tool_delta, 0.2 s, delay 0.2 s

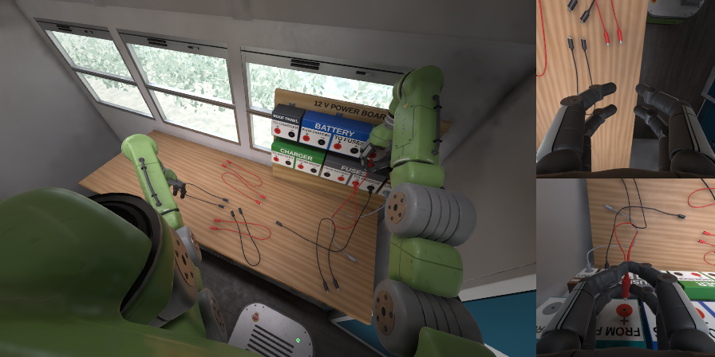R 346 444 432, -2 100 -5, -94 0 35, 0, tips 18 0 146, 18 8 147, -18 11 145, -18 -11 145. L -364 596 400, 0 100 0, -38 0 -92, 26, tips 18 21 147, 18 -21 147, -18 -21 147, -18 21 147. Base. Camera 818, 0 76 65, 100 0 0

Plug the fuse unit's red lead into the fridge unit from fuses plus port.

R481498499500501499500t500538466i500446447m500450457r500548457 L500500500500500500499t500499500i500500500m500500500r500500500 B500500500
